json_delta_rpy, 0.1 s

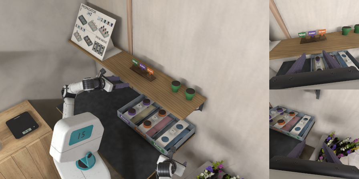R 483 -251 1058, 65 28 -71, 38 -92 0, 77. L 478 273 1259, 89 13 -44, 14 -99 0, 76. Base. Camera -77 -660 2153, 43 61 -66, 82 -57 -1

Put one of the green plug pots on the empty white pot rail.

{"right": {"position": {"x": 0.2, "y": 0.2, "z": 0.9}}, "left": {"position": {"x": -0.2, "y": 0.0, "z": 1.3}}}
